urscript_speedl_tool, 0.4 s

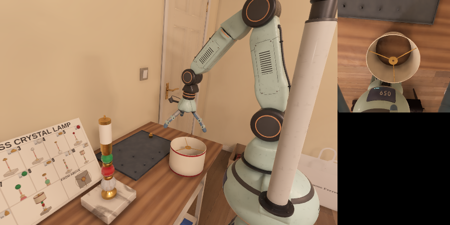R 101 388 844, -6 100 3, 85 4 53, 142, tips 0 -109 127, 95 55 129, -94 54 129. Base. Camera 612, 2 35 93, 100 -7 0

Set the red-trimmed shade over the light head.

speedl(in_tool([0.026, 0.155, 0.129, -0.06, -0.08, 0.18]), a=5)
rq_move(0)
set_thumb([0.000, 0.000, 0.000])
set_index([0.000, 0.000, 0.000])
set_middle([0.000, 0.000, 0.000])
set_base([0.000, 0.000, 0.000])
